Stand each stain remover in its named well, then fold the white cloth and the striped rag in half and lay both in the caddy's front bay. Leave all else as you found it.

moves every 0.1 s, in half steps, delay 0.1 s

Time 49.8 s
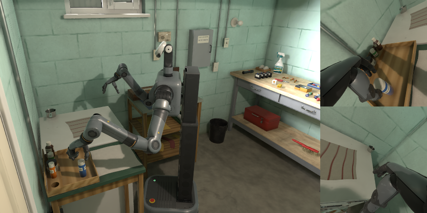C525 R403677705501600500400501506096t517487622i529606623m506607625r482607621e480698717 L399694504500600500598500480049t517486623i527421625m506420625r487460567e491689530

L502536498t500487500i499512500m500513500
L500522500t500495500i499506500m500506500
Lt501492498i500504499m500504498r500500499
Lt502478494i499510497m500509496r500500497
Lt504466487i499517495m500515493
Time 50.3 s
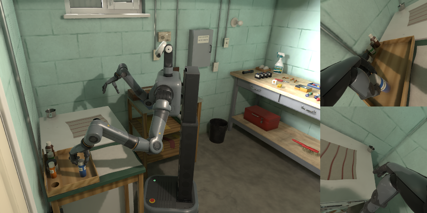C525 R403677705501600500400501506096t517487622i529606623m506607625r482607621e480698717 L400700504501600500598499479029t517476623i526430625m506431624r487459566e493691531

Lt504467487i499518495m500516494r500500497
Lt505466487i498520494m500517494r500500497
Lt505467487r500500497
Lt504473491i499516496m500513495r500500497
L500496500t504478493i499513497m500510496r500500497
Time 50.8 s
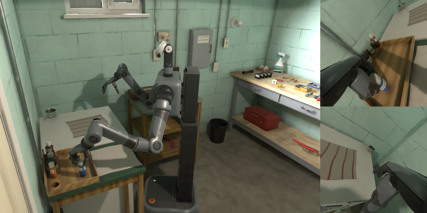C525 R403677705501600500400501506096t517487622i529606623m506607625r482607621e480698717 L400700504501600500598499479026t516474623i526430624m506432624r487459561e493691531

L500476500
L496454496500500502500t503479494m500510497r500499497
L475444479i499512497m500509497
L454450458t503478493i499513496m500510496
L437470441500498500500t503475492i499514496m500511496r500499499
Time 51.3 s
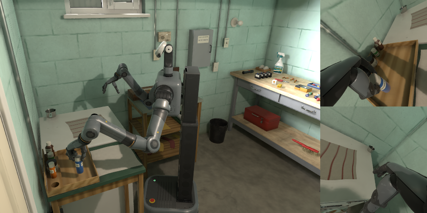C525 R403677705501600500400501506096t517487622i529606623m506607625r482607621e480698717 L396690501500600500598500479027t516474623i526430625m506432624r487459557e489687528

L427490431t503472491i499516496m500513495
L423498429498500502500t504469488i499517495m500514494
L427500433r500499500
L441500445t505470489
L456500458m500514495
